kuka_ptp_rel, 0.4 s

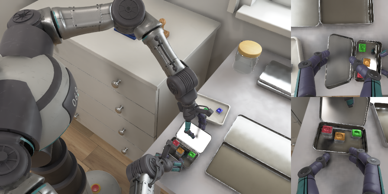R joints 64 42 77 112 -163 -40 140, 349 -49 14, 53 46 -71, 75 -64 14, 30, tips 0 -21 96, 8 20 97, -8 20 97. L joints 97 11 50 76 -78 -30 103, 430 15 49, 28 -32 -90, -75 -66 0, 33, tips 0 21 96, 8 -21 97, -8 -25 97. Torso joints 281. Camera 228 -396 713, 8 64 -76, 99 -13 0

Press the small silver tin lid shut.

L: PTP_REL {A1 7.14, A2 -1.68, A3 -1.89, A4 8.24, A5 -2.01, A6 0.47, A7 9.79}
L: GRIP(27.4)
L: SET_middle({middle_x 0.0, middle_y 3.8, middle_z -0.5})
